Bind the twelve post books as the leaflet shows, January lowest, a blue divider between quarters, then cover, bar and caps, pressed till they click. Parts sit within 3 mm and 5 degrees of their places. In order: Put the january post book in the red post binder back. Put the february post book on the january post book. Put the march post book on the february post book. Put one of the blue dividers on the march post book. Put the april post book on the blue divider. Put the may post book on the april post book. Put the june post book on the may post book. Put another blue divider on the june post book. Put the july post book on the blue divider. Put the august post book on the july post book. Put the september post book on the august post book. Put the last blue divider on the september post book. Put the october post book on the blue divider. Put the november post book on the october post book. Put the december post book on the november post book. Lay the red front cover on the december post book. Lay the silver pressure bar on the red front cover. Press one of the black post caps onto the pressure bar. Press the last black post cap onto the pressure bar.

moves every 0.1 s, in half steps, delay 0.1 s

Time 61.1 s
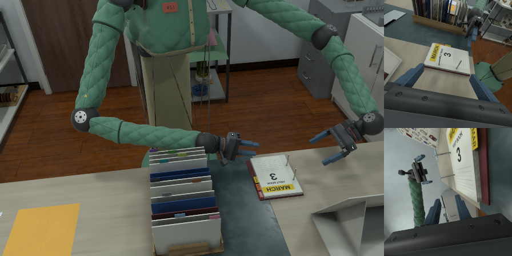C538 R560729514597522504478597495034e382703539 L611721495416554490488500599110e643659624

R562410517488484509500
R553402513483482513500e566446437
R536398505481478515500
R516400498480476518500
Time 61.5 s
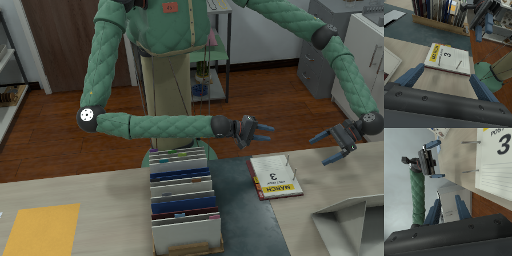C538 R573711516595530512472594483034e393692525 L611721495416554490488500599110e643659624

R488410487480476518500
R465418476478476518500
R445438473477474516500
R435446472475474517500
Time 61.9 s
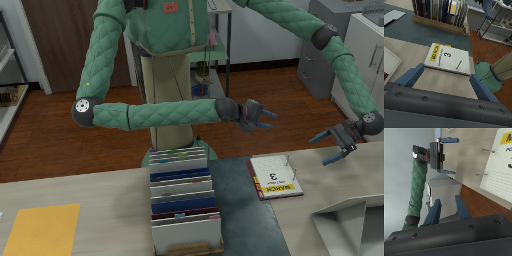C538 R570694513587544522465586464034e396676513 L611721495416554490488500599110e643659624

R428462469476474519500
R425470468478474518500e477440475
R423478468478472518500
R422482469476472519500
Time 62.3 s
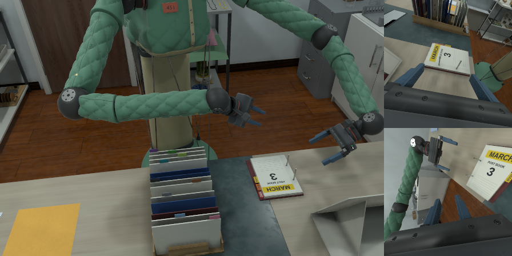C538 R556687506576559528464574444034e389662507 L611721496416554490488500599110e644659624

R424486470478474518500
R424490470478474518500
R422492469476474519500
R419494468476474521500e481456491
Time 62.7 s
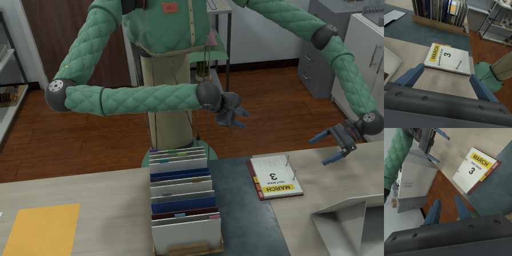C538 R540685500562573530467559426034e382652505 L611721495416554490488500599110e644659624

R422496469478474520500e481454491
R419498466476474519500
R417500466476474519500
R412502465476474519500
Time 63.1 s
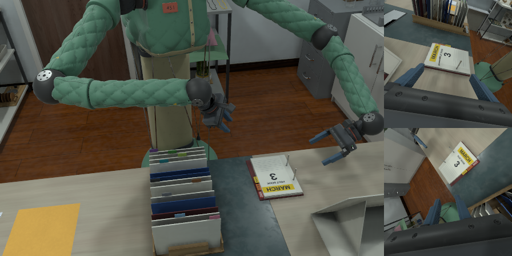C538 R524684493546584527475541412034e375642504 L611721495416554490488500599110e644659624

R412502463476474519500
R410504464478474518500e474470503
R403504461476474521500e470466504
R400506458476474521500e467468507
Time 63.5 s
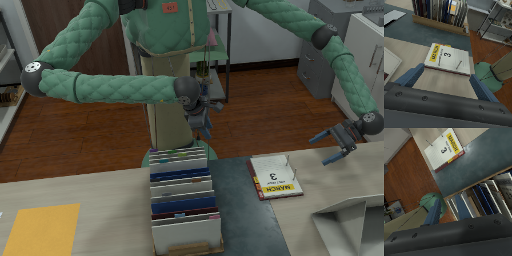C538 R506685485531593519488524404034e367636505 L611721495416554490488500599110e644659624

R395508455478476518500
R394510458479478516500
R391514456481480515500
R391516456483482515500
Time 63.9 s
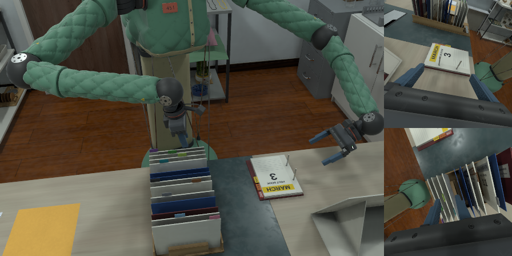C538 R485688476516598508503508400034e356629509 L611721495416554490488500599110e644659624

R402516459488486509500e460486521
R415516467491492506500
R428516471495496503500
R447516481499498502500
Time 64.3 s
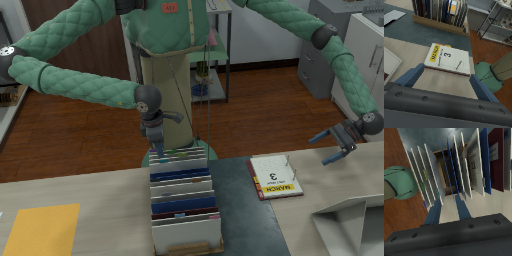C538 R465692468510600501512500401034e344626515 L610721495417554490488500599110e644659624

R468512488
R484508494
R494504500
R499498502498500501500
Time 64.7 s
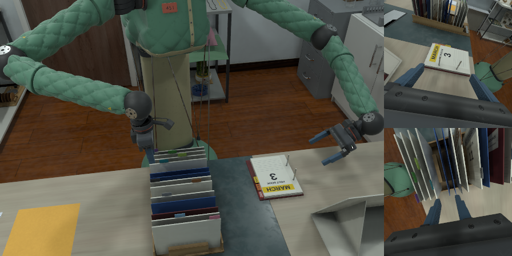C538 R459694465509600502512500401034e340626518 L610721495417554490488500599110e644659624

hold
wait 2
R501498502
hold
R503500503
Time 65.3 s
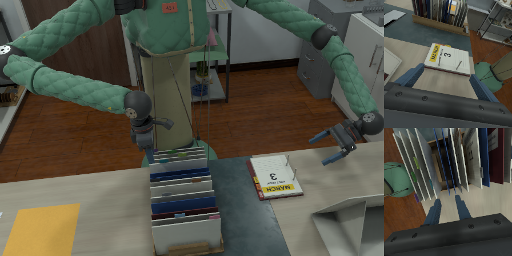C538 R459694465509600501512500401034e340626518 L610721495417554490488500599110e644659624

hold
hold
hold
R501506502500500500476
R502516501
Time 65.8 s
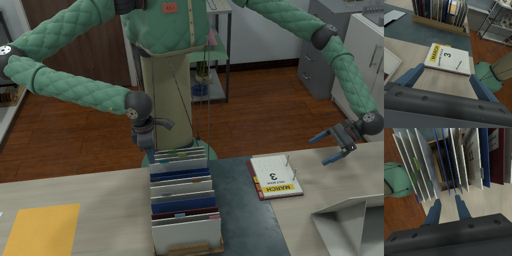C538 R460695465509600501512500401034e340627518 L610721495417554490488500599110e644659624

R502530501
R502538501500498500500
R502544501
R504542501
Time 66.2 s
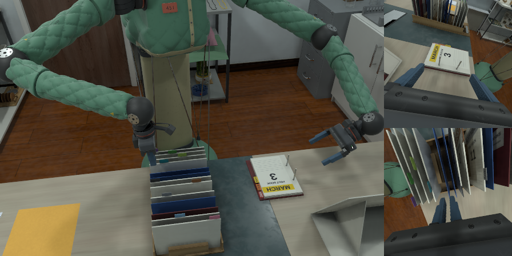C538 R460701465509600501513500401010e341629518 L610721495417554490488500599110e644659624

R505544503
R505542505e522520490
R503540503e522516490
R502534501
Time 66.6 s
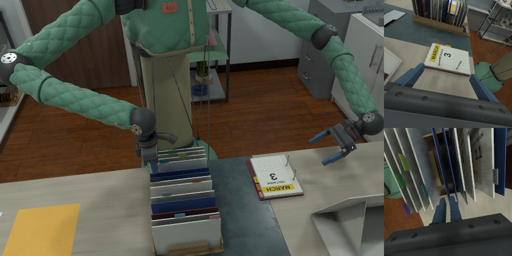C538 R461711465509600501513500401010e343633517 L610721495417554490488500599110e644659624

R502524501
R501514502
hold
hold
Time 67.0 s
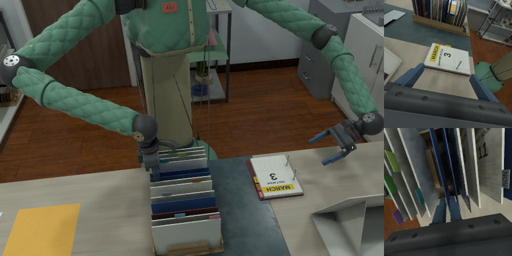C538 R462716465509600501513500401010e344635517 L610721495417554490488500599110e643659624

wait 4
R499496502
hold
hold
hold
R501496502500500500490
hold
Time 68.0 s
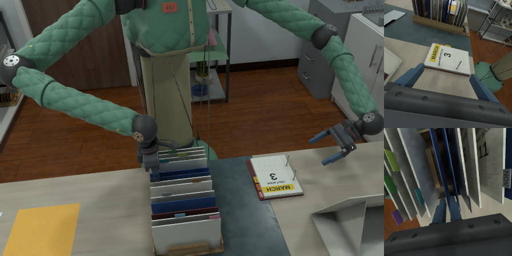C538 R461716465509600501513500401010e344635517 L610721495417554490488500599110e643659624

hold
hold
R499492502
R499480502
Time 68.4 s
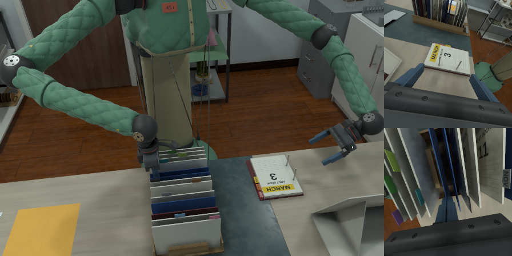C538 R461716465509600501513500401001e344635517 L610721495417554490488500599110e643659624

R501458502
R501432502
R501410502
R499392502e505462488
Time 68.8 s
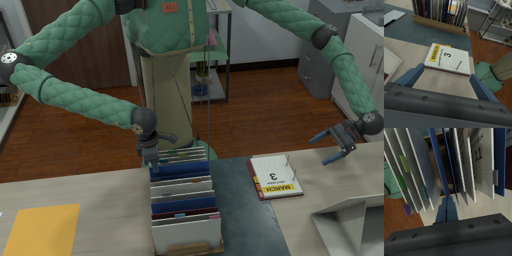C538 R461707465509600501513500401001e343632517 L610721495417554490488500599110e643659624

R501384502
R500382500
R503388505
R509402510502502499500
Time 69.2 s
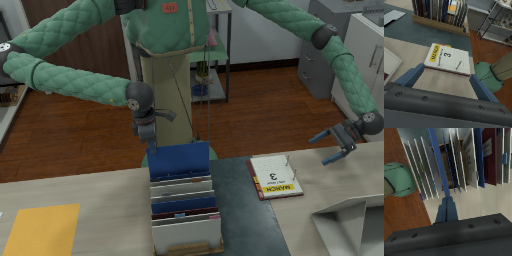C538 R462684465509600501513500401001e341624517 L610721495417554490488500599110e644659624

R526416522505506497500
R549422539511510493500e537484474
R571434556515514488500e540492473
R581452564519520485500e545506474
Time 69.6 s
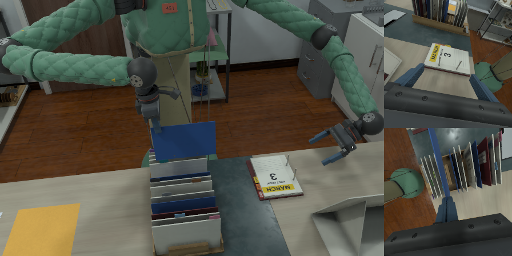C538 R469667470512599505508504400001e343619515 L610721495417554490488500599110e644659624

R583470565522524482500e543518476
R580486562524526481500e540526479
R572498553526526481500e537528482
R569504548525526479500
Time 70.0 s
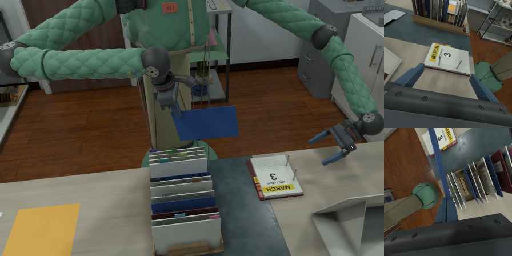C538 R485662483526595517493520402001e349621511 L610721495416554490488500599110e643659624

R564512545525524479500
R561516542524526479500
R558520539524526479500
R555524535524526481500
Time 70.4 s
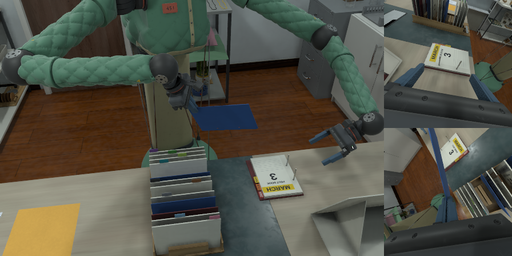C538 R499665492543586527479538410001e353627510 L611721495416554490488500599110e644659624

R552528534526526481500e517546502
R549528530524524479500e514546505
R547528529524524479500e512546505
R546532525524526479500
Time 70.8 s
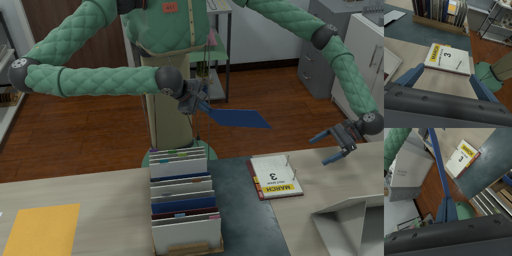C538 R510671498559574532471556423001e354635511 L611721495416554490488500599110e644659624

R545534523524526479500
R543534524524526479500
R543536522524526479500
R541538520524524481500
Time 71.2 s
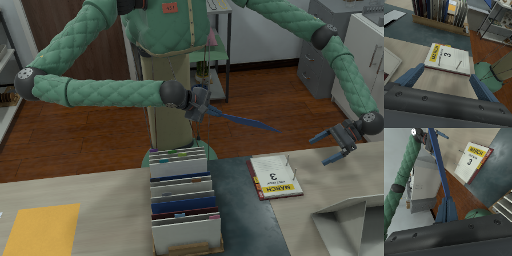C538 R520678503574559531467573440001e355645513 L611721495416554490488500599110e644659624

R542544518524526481500
R541544516522526482500
R541546516522526480500e522564519
R542550518524526479500e524568521
